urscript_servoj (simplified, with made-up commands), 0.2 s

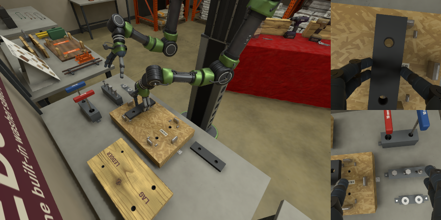R joints 23 2 123 50 -109 81, 512 -288 1063, 47 0 -88, 0 -100 0, 126, tips 0 -75 146, 12 74 147, -12 74 147. L joints -31 9 92 29 -71 114, 512 -78 920, 24 0 -97, 0 -100 0, 45, tips 0 32 145, 12 -30 147, -12 -30 146. Torso joints 727. Base. Camera 834 429 1525, -49 -47 -73, -71 71 2
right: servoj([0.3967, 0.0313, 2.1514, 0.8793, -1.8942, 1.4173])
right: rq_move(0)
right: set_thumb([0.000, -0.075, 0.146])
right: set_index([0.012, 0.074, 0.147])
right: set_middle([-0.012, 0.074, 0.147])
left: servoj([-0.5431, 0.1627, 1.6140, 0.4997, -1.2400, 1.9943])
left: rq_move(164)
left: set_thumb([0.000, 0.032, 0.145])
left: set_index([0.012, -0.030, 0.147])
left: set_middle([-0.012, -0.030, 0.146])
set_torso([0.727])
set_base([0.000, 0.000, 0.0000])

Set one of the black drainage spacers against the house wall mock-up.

left: servoj([-0.6136, 0.2050, 1.5580, 0.4723, -1.1923, 2.0491])
left: rq_move(194)
left: set_thumb([0.000, 0.020, 0.143])
left: set_index([0.012, -0.019, 0.145])
left: set_middle([-0.012, -0.020, 0.144])
set_base([0.000, 0.000, -0.0001])
